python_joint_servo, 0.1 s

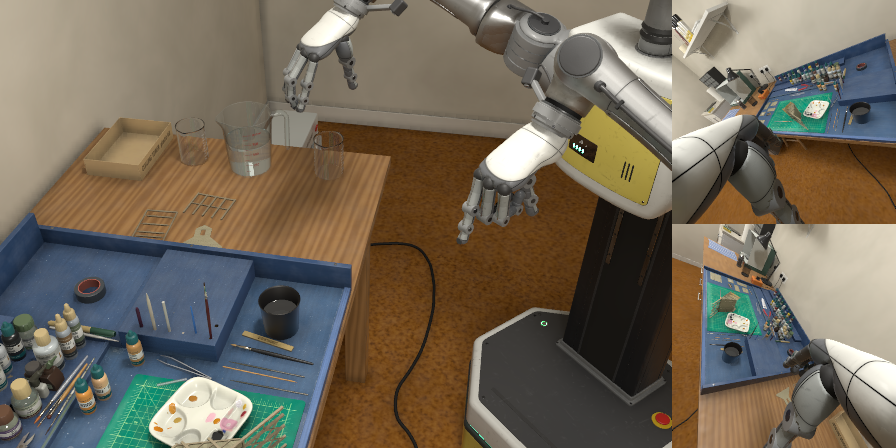R joints 88 92 -57 112 -90 80 -136, 537 -311 342, 0 0 -100, 100 0 0, 104, tips 9 -10 133, 25 112 135, 7 113 135, -11 113 131. L joints 89 61 -46 112 -103 102 -114, 540 136 342, 0 0 -100, -100 0 0, 73, tips 9 10 133, 16 -112 134, 6 -47 84, -11 -43 73. Torso joints 605. Camera 1162 696 976, -42 -66 -62, -84 55 -2
right.servo_j([1.528, 1.600, -0.993, 1.947, -1.577, 1.395, -2.381])
right.gripper.move(0.104)
right.move_thumb(0.009, -0.010, 0.133)
right.move_index(0.025, 0.112, 0.135)
right.move_middle(0.007, 0.113, 0.135)
right.move_ring(-0.011, 0.113, 0.131)
left.servo_j([1.561, 1.061, -0.796, 1.955, -1.797, 1.777, -1.985])
left.gripper.move(0.073)
left.move_thumb(0.009, 0.010, 0.133)
left.move_index(0.016, -0.112, 0.134)
left.move_middle(0.006, -0.047, 0.084)
left.move_ring(-0.011, -0.043, 0.073)
torso.move(0.605)

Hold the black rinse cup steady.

right.servo_j([1.523, 1.596, -0.994, 1.941, -1.575, 1.388, -2.380])
right.gripper.move(0.102)
right.move_thumb(0.010, -0.007, 0.134)
right.move_index(0.025, 0.108, 0.136)
right.move_middle(0.007, 0.109, 0.135)
right.move_ring(-0.011, 0.109, 0.131)
left.servo_j([1.559, 1.052, -0.799, 1.950, -1.804, 1.774, -1.973])
left.gripper.move(0.067)
left.move_thumb(0.010, 0.004, 0.134)
left.move_index(0.016, -0.105, 0.135)
left.move_middle(0.006, -0.047, 0.080)
left.move_ring(-0.011, -0.043, 0.072)
